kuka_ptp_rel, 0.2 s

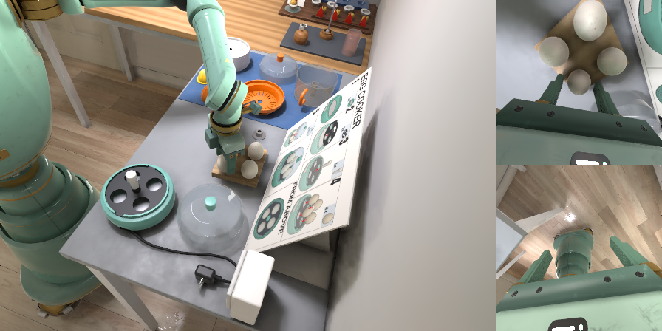R joints 106 38 -111 123 -118 88 -122, 385 -143 956, 0 0 -100, 0 -100 0, 110. L joints 95 67 -106 93 113 -86 126, 467 424 906, -1 1 -100, 96 -28 -1, 57. Torso joints 337. Base. Camera 850 106 1517, -43 45 -78, 66 74 7

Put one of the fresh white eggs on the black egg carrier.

L: PTP_REL {A1 -1.11, A2 -0.43, A3 -0.08, A4 -0.66, A5 -0.85, A6 1.38, A7 -0.61}
